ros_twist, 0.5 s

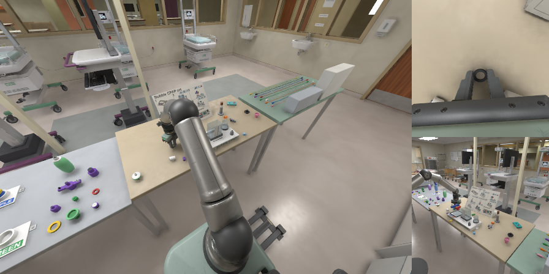R 658 -36 20, 0 0 -100, 51 -86 0, 24. Base. Camera 3 107 706, 61 -38 -69, -52 -85 0

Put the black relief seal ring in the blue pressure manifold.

twist: {linear: {x: -0.058, y: -0.051, z: 0.203}, angular: {x: 0.00, y: -0.01, z: -0.24}}
gripper: {position: 0.000}
cmd_vel: {linear: {x: 0.000, y: 0.000}, angular: {z: 0.000}}
